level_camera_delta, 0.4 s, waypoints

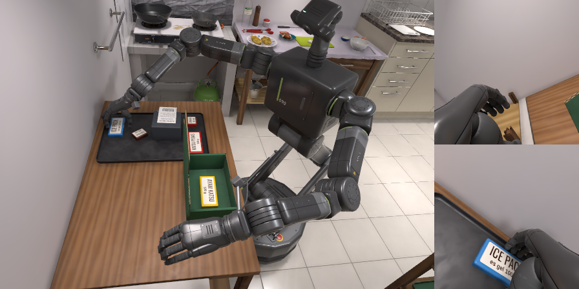R -349 772 917, -6 100 0, -99 -6 -13, 74, tips 15 3 124, 21 91 125, 4 91 126, -12 91 122, -27 92 108. L -32 625 315, -47 88 2, 85 45 28, 55, tips 15 -12 124, 21 -82 125, 4 -82 125, -12 -83 122, -27 -84 109. Base. Camera 801, 7 68 73, 100 -10 0

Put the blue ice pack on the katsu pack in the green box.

R514498502501500494499t500500500i500499500m500500499r500500500l499499500 L500500500t500501500i500501499m500500500r500500500 B500500500
